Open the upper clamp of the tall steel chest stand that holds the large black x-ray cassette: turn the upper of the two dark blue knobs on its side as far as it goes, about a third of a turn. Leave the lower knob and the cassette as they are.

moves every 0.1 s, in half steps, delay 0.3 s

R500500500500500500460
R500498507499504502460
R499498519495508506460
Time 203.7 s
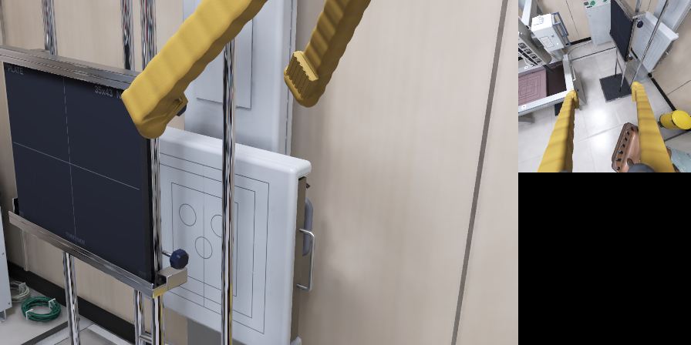C519 R495531375457574552576498565140

R496498532493512510500
R498498543492516514460
R498498553490522517460
R498498560489526522460
R496500566488526523460
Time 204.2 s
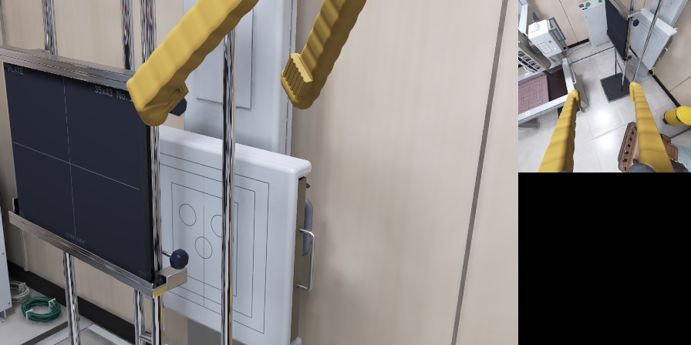C519 R495530381457574552581507558122

R498502568490526525466
R496504566490526525500
R497506565490524525500
R499508566490524525500
R499508566490524527500
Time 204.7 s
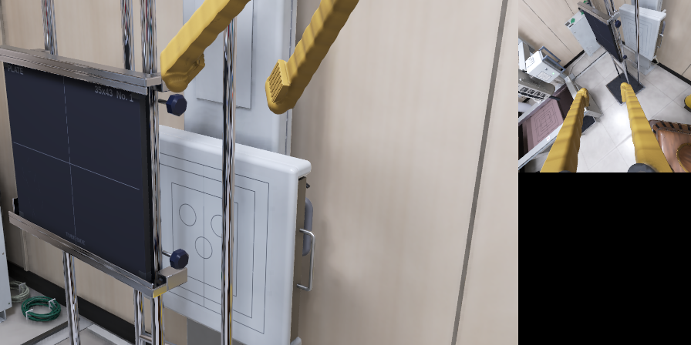C519 R494531399454571553588531535077

R499510566490524527500
R499512566490524527500
R498514568490522527500
R499514566489522529500
R499516566490522530500
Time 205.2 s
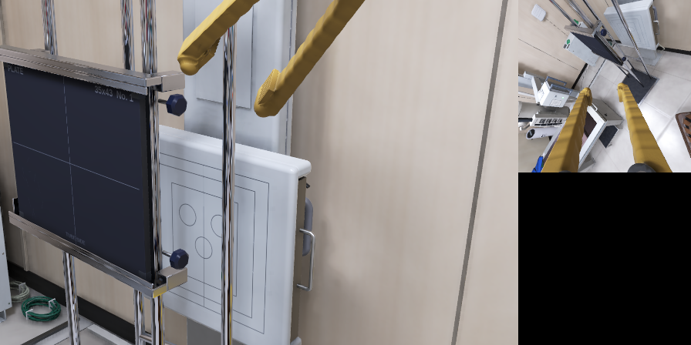C519 R494533417449565556583555510070

R499518566490520530500
R499518566489520529500
R499520566489520529500
R496522566490518530500
R496522566489518532500
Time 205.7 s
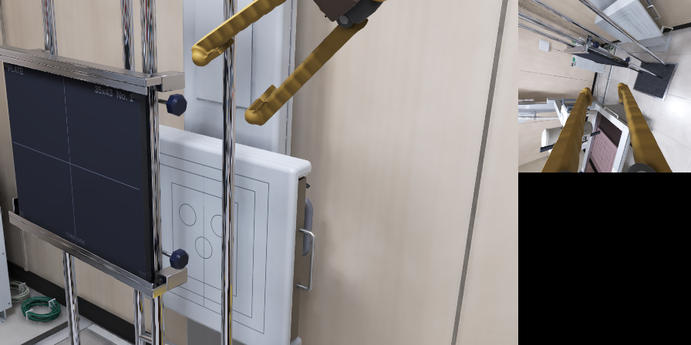C519 R494538436443557559564576488070

R498522568489516532500
R498524568489516532500
R497524565489516532500
R495524565489514532500
R496526566489512532500
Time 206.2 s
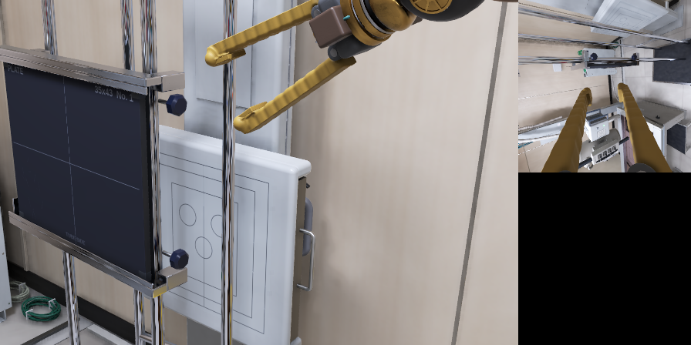C519 R493544454437546563536589471070

R495526568488512533500
R493524567488510533500
R493524567486508532500
R495520568488508533500
R492522569487508535500
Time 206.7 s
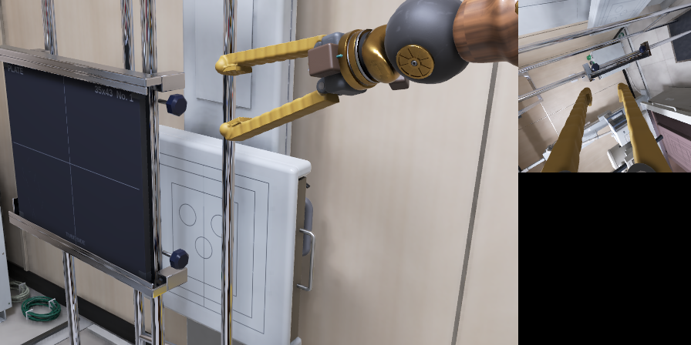C519 R491551472432533565504591458070

R489522569487506535500
R483522567487504535500
R477524565485502534500
R473522564487502535500
R469518559489500532500
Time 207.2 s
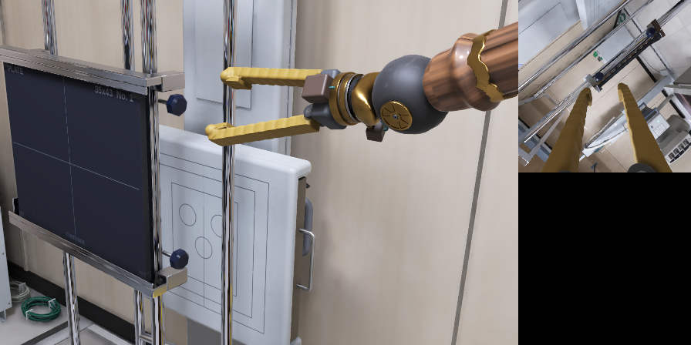C519 R487558490426518565473580447070

R468512551490500527500
R468508541494498522500
R469506532494498518500
R475502524495498514500
R481500516499498509500
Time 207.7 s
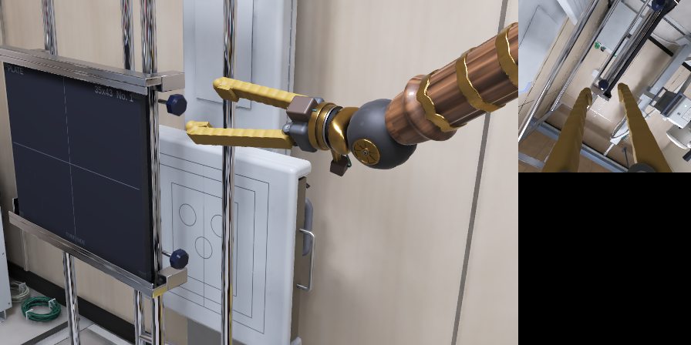C519 R479562505423505563454564439070

R489502509499500504500
R496500502500500503500
R500498500
hold
R500498500500500500496
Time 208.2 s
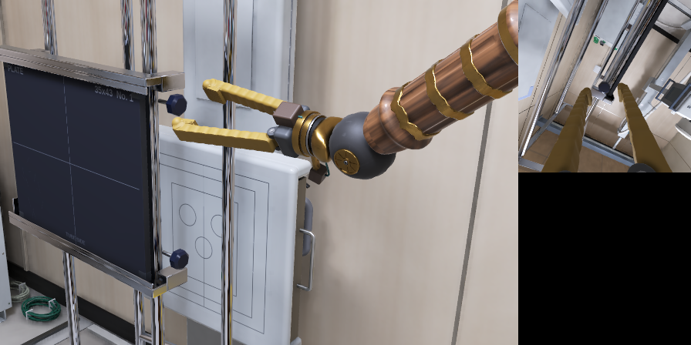C519 R475563509422500562450559437070

R494500505
R485500514500500500490
R476500520
R472500522500500500491
R472502522
R476500520500500500493
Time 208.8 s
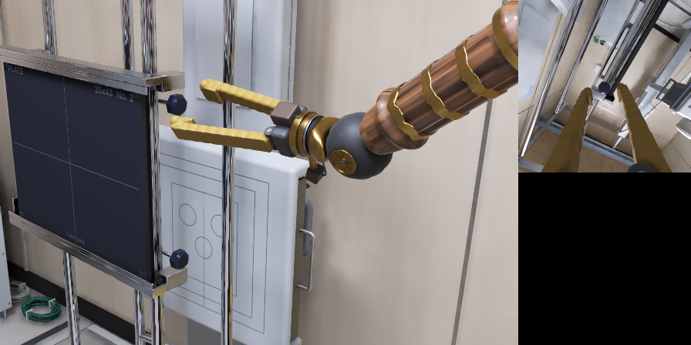C519 R473563510422500562450559437063

R482500514
R490500510
R496498505
hold
R500498500500500500476
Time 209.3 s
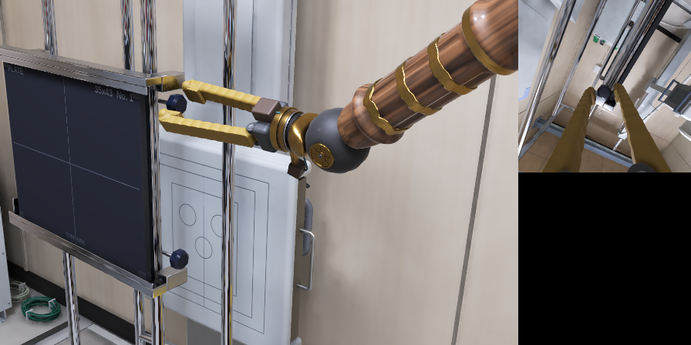C519 R466563516422500562450559437049

hold
hold
hold
hold
hold
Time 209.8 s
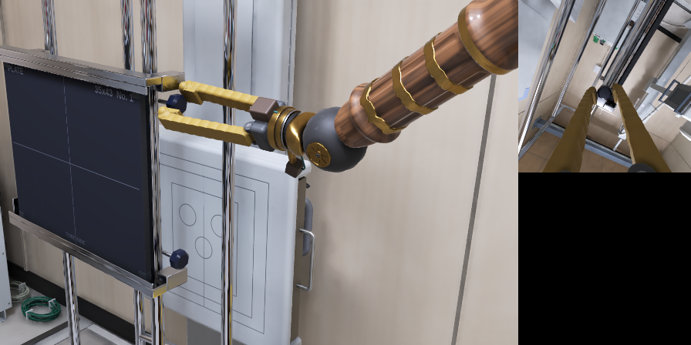C519 R466563517422500562450559437040

hold
hold
R500498500504500498500
R500498500517500487500
R500498500534500473500
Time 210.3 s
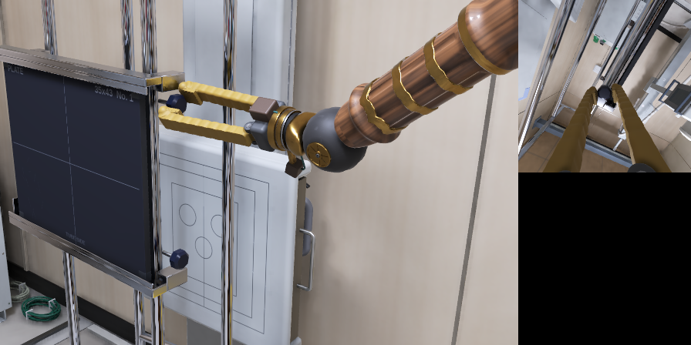C519 R466563517422500562450559437039

R500498500551500460500
R500498500564500450500
R500498500569500446500
R500498500569498446500
R502498501569498446500
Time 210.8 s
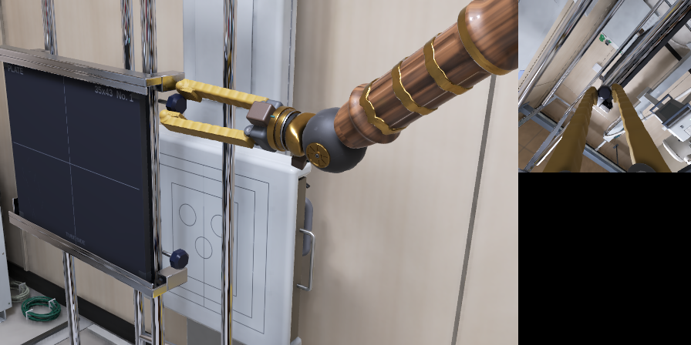C519 R466563516422500563466584458039

R502496501570500447500
R502496501570500447500
R502496501570500447500
R502494501570500447500
R500494500569498449500
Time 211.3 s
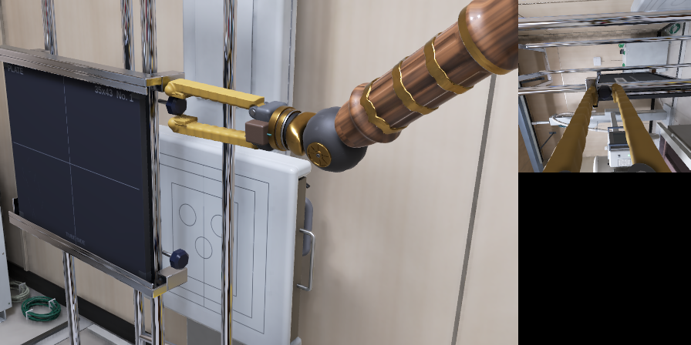C519 R466564516422501562511599513039

R500494500568498451500
R500494500562498456500
R500492500549498466500
R500492500534498477500
hold
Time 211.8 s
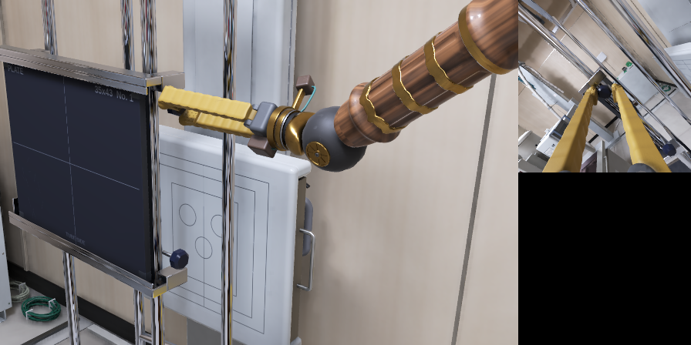C519 R466564517422501563555550567039

hold
hold
R498496499504498498514
hold
hold
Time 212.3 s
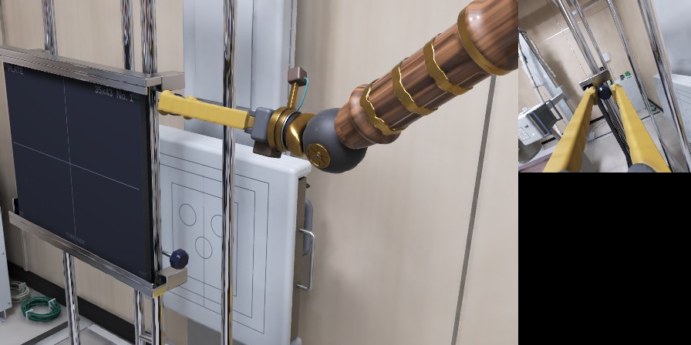C519 R466563517422500563560529574039

hold
hold
R500500500501500498500
R505500496501500498517
R515500486
R530500475
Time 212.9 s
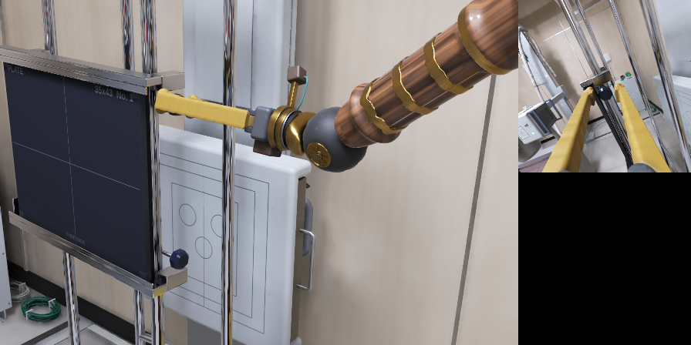C519 R466563517422500562560528575053

R546500464
R557502455
R565500448
R562500451
R555500458
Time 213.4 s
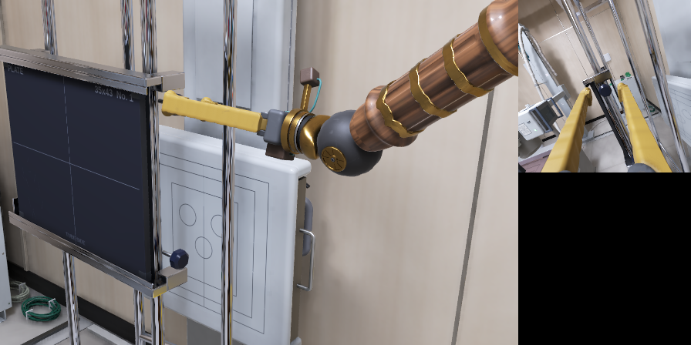C519 R474563510422500562560527575070

R541498468
R525498479
R514500491
hold
hold
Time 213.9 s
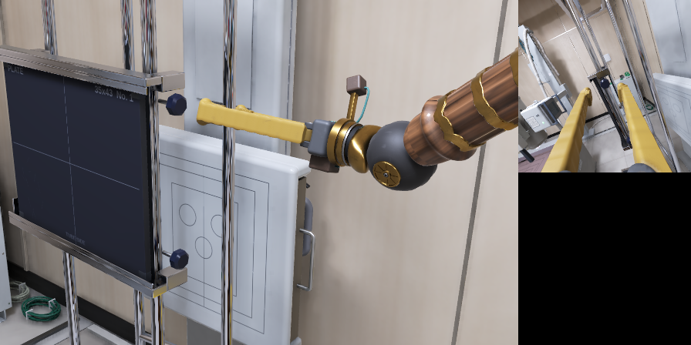C519 R488563499422500562560527575070

hold
hold
hold
hold
hold
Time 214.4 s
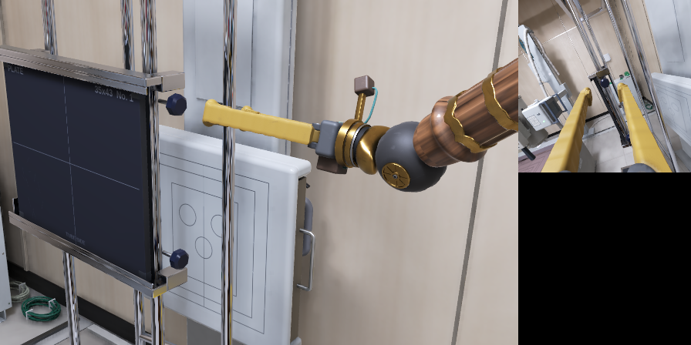C519 R489563498422500562560527575070

hold
hold
hold
hold
hold
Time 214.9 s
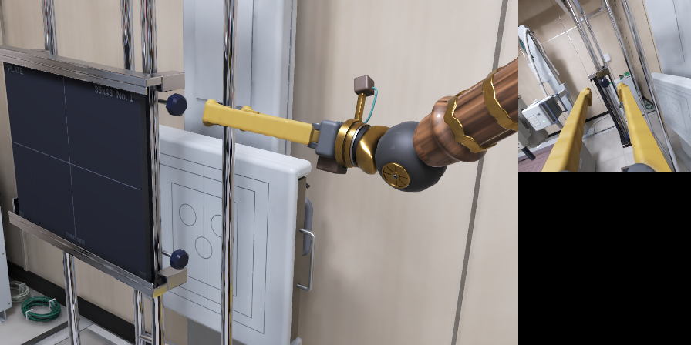C519 R489563498422500562560527575070

hold
hold
hold
hold
hold
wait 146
done
